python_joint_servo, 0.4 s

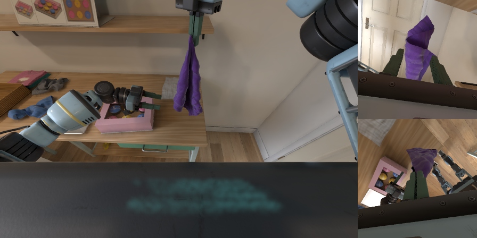R joints 121 7 -85 56 106 -108 -89, 509 -48 431, 0 1 -100, -61 -79 -1, 2. L joints 59 45 -58 93 132 -53 -73, 471 91 206, 1 -97 -25, 100 1 -1, 55. Torso joints 517. Base. Head 0 52. Camera 88 0 574, 62 0 -79, 0 -100 0
right.servo_j([2.107, 0.118, -1.480, 0.976, 1.842, -1.891, -1.558])
right.gripper.move(0.002)
left.servo_j([1.031, 0.777, -1.008, 1.615, 2.307, -0.923, -1.277])
left.gripper.move(0.055)
torso.move(0.517)
base.move(0.000, 0.000, 0.000)
head.move(0.000, 0.908)

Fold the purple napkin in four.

right.servo_j([2.111, 0.113, -1.483, 0.971, 1.840, -1.885, -1.782])
right.gripper.move(0.005)
left.servo_j([1.050, 0.780, -1.042, 1.632, 2.317, -0.893, -1.277])
head.move(-0.001, 0.908)
